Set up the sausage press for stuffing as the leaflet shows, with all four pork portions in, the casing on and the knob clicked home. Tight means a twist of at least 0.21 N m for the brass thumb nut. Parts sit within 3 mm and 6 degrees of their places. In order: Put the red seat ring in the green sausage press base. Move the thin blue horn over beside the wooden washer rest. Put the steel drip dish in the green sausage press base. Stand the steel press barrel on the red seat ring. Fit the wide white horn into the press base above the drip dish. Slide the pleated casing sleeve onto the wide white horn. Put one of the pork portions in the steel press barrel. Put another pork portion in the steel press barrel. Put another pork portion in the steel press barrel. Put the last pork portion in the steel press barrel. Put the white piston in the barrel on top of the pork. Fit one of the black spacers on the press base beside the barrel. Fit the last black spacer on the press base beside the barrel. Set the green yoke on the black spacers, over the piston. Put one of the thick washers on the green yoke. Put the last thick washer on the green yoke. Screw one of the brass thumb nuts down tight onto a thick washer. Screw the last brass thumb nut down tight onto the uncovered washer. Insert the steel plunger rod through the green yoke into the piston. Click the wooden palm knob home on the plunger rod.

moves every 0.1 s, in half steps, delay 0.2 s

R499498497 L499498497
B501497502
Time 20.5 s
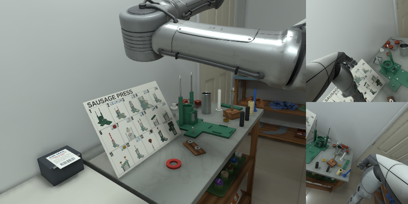C517 R674520493500600500444500583104t509490633i525612635m507613635r489613631e750470408 L524510449500600500556500417104t509510633i525388635m506387635r489387631e495495357

B505489506
B509479512
B514468518
B518459523
R505502503 B521452527
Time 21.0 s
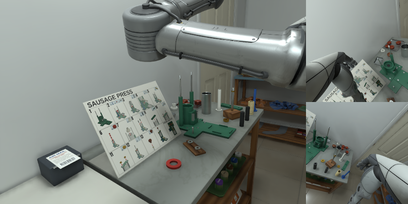C517 R672519499500600500442500581104t509490633i525612635m507613635r489613631e751471415 L524510451500600500558500419104t509510633i525388635m506387635r489387631e497495359

B524446531
B526442533
B526440534
B526441534
B526443533
